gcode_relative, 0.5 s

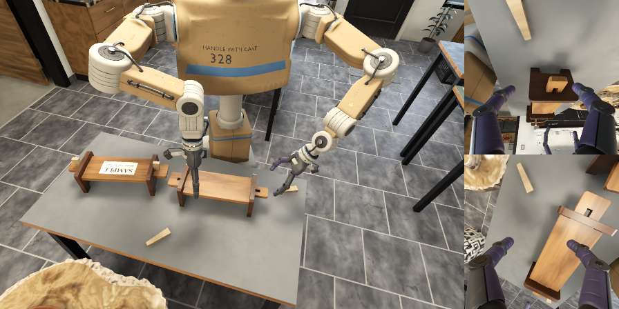R 395 -191 169, 19 -4 -98, -98 -2 -19, 91, tips 0 -56 146, 0 51 147. L 380 100 115, -8 -53 -84, 98 -18 2, 97, tips 0 61 146, 0 -53 146. Base. Camera 922 -198 872, -66 16 -73, 18 98 5

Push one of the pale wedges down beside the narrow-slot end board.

T1 G91 G1 X62.2 Y-86.7 Z-27.3 A-20.4 B2.3 C13.0 S56.0
T1 M100 (thumb) 0.0 13.5 0.1
T1 M100 (index) 0.0 -18.1 0.0
T2 G91 G1 X-8.9 Y62.2 Z-11.4 A-4.2 B1.0 C5.1 S60.2
T2 M100 (thumb) 0.0 -13.3 0.2
T2 M100 (index) 0.0 17.8 0.0
